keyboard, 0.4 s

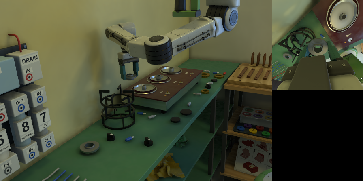R -57 443 1341, 0 100 0, 83 0 55, 64. Base. Camera 658, -2 37 93, 100 6 0

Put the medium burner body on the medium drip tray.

> d44 f34 w76 q20 x13
